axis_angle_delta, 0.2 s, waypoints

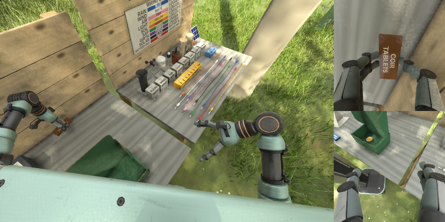R 336 -102 250, -6 74 -67, 100 8 -1, 126, tips 0 -74 146, 12 74 146, -12 73 147. L 396 651 87, 0 -1 -100, 26 96 -1, 39, tips 0 28 145, 12 -28 146, -12 -28 146. Base. Head 7 56. Camera 122 10 761, 55 7 -83, 12 -99 0

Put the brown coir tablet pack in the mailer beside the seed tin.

right position: 0.1 0.0 0.0; thumb: 0.0 0.0 0.0; index: 0.0 0.0 0.0; middle: 0.0 0.0 0.0
left position: 0.1 0.0 -0.1; rotation: -0.97 0.21 0.11 0.2; gripper: 2.4; thumb: 0.0 -1.6 -0.5; index: 0.0 1.3 -0.3; middle: 0.0 1.3 -0.3
base: 0.0 0.0 0.0
head: -0.1 0.0
